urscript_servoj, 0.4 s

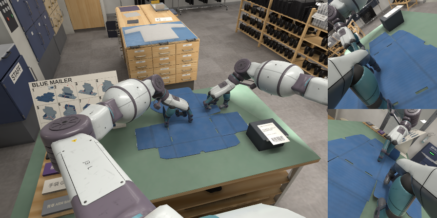R joints 90 30 -76 51 117 -69 -82, 855 -168 836, 0 12 -99, 1 99 12, 27, tips 24 25 133, 25 90 135, 9 54 93. L joints 95 30 -88 69 111 -57 -62, 799 46 841, 0 0 -100, 0 100 0, 68, tips 22 2 153, 20 -118 154, 9 -54 83. Torso joints 481. Base. Camera 89 253 1535, 76 -14 -64, -21 -98 -3
servoj([1.5745, 0.5305, -1.3193, 0.8957, 2.0466, -1.2020, -1.4330]) # right
rq_move(198) # right
set_thumb([0.024, 0.025, 0.133]) # right
set_index([0.025, 0.090, 0.135]) # right
set_middle([0.009, 0.054, 0.093]) # right
servoj([1.6633, 0.5183, -1.5370, 1.2127, 1.9366, -0.9916, -1.0827]) # left
rq_move(109) # left
set_thumb([0.022, 0.002, 0.153]) # left
set_index([0.020, -0.118, 0.154]) # left
set_middle([0.009, -0.054, 0.083]) # left
set_torso([0.481])
set_base([0.000, 0.000, 0.0000])

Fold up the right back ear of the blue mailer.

servoj([1.5982, 0.5247, -1.3120, 0.9204, 2.0360, -1.2123, -1.3897]) # right
rq_move(233) # right
set_thumb([0.023, 0.031, 0.131]) # right
set_index([0.025, 0.091, 0.135]) # right
servoj([1.6458, 0.5102, -1.5382, 1.1876, 1.9387, -0.9891, -1.1083]) # left
rq_move(141) # left
set_thumb([0.022, -0.002, 0.153]) # left
set_index([0.021, -0.114, 0.155]) # left
set_middle([0.009, -0.055, 0.087]) # left
set_torso([0.480])
set_base([0.000, 0.000, -0.0001])
